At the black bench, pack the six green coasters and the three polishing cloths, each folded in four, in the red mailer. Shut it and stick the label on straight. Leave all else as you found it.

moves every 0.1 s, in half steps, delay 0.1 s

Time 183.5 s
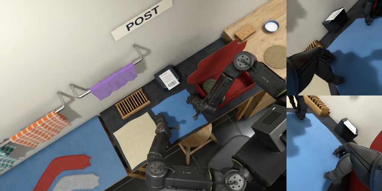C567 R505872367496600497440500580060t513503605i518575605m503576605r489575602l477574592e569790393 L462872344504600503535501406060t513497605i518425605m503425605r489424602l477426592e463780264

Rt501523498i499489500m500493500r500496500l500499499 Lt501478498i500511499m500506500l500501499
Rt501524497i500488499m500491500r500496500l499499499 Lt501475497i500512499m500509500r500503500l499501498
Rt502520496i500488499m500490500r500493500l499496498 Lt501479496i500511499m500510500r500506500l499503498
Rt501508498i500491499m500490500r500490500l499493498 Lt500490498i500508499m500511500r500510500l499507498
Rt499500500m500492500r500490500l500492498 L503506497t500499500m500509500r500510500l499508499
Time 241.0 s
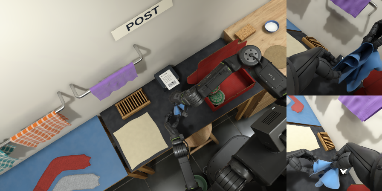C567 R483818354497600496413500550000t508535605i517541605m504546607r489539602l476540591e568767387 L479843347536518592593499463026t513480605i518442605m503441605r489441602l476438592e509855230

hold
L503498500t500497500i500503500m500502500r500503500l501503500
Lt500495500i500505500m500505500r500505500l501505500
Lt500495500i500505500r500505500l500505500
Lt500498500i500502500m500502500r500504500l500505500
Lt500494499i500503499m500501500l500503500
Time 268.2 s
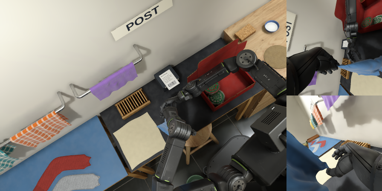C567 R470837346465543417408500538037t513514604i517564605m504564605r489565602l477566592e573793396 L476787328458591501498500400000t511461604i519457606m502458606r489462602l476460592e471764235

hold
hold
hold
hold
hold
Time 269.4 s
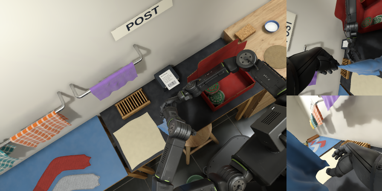C567 R470837346465543417408500538037t513514604i517564605m504564605r489565602l477566592e573793396 L476787328458591501498500400000t511461604i519457606m502458606r489462602l476460592e471764235

hold
hold
hold
hold
hold
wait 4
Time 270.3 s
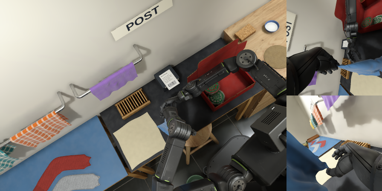C567 R470837346465543417408500538037t513514604i517564605m504564605r489565602l477566592e573793396 L476787328458591501498500400000t511461604i519457606m502458606r489462602l476460592e471764235

R501502493t500501500i500499500r500499500l500499500
R498504487t500506500i500497500m500498500r500497500l500498500
R494508479t500502500i500499500m500499500r500498500
R494510474t500508499i500496500m500497500r500497500l500498500
R494512471t499500500i500498500
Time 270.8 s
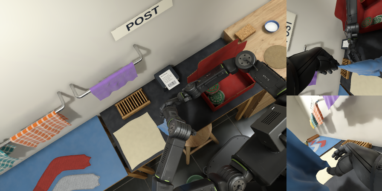C567 R469838344465543417408500538032t513518604i517562605m504563605r489563602l477564592e572794395 L476787328458591501498500400000t511461604i519457606m502458606r489462602l476460592e471764235

R492512469t500504500i500497500r500497500l500497500
R492512469t500499501i500499500m500498500
R492512469t500504500i500498500
R494510476t500499500i500499500
R497506482m500499500
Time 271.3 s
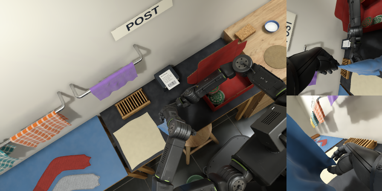C567 R466841338465543417408500538025t513522605i517559605m504560605r489560602l476561592e569799392 L476787328458591501498500400000t511461604i519457606m502458606r489462602l476460592e471764235

R501502490
hold
hold
Rt500503500i500498500m500497500r500498500l500497500
Rt500505500i500495500m500495500r500495500l500495500
Rm500495500l500495500
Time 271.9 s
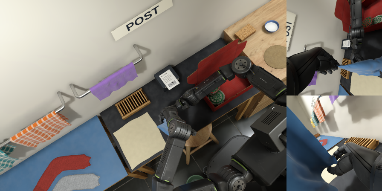C567 R466841336465543417408500538025t513520604i517558605m504558605r489559602l476561592e568801391 L476787328458591501498500400000t511461604i519457606m502458606r489462602l476460592e471764235

Rt500504500i500495500m500495500r500495500l501495500
Rt500504500r500496500
Rt500505498i500497499
Rt500501500i500499500l500499500
Rt500504499i500497499m500498499
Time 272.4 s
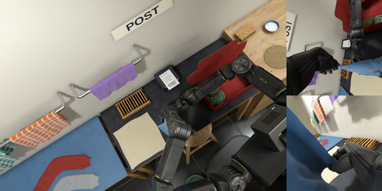C567 R466841336465543417408500538010t513529604i517551605m504551605r489552602l477554592e568801391 L476787328458591501498500400000t511461604i519457606m502458606r489462602l476460592e471764235

Rt501509498i500495499m500497499r500494500l500494500
Rt500502500i500497500m500495500r500495500l500496500
Rt500500502i500498501r500495500l500495500
Rt499499502i500498501m500496501r500495500l500495500
Rt500502500i500496500m500495500r500495500l500495500
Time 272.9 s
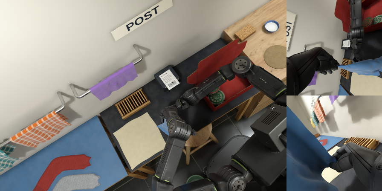C567 R466841336465543417408500538003t513532604i517547605m504546605r489546602l477548592e568801391 L476787328458591501498500400000t511461604i519457606m502458606r489462602l476460592e471764235

Rt500505500i500495500m500495500r500495500l500495500
Rt500505500i500495500m500495500r500495500l500495500
Rt500506500i500494499m500495500
Rt500508499i500494498
Rt501513495i499492497m500496497
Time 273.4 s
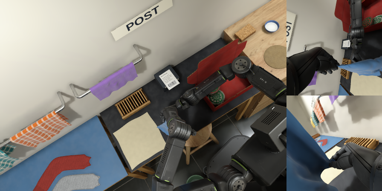C567 R466841336465543417408500538000t512532606i518543606m503541607r489539602l476541592e568801391 L476787328458591501498500400000t511461604i519457606m502458606r489462602l476460592e471764235

Rt502524491i499488495m501492496
Rt503531487i498485493m501491495
hold
hold
hold
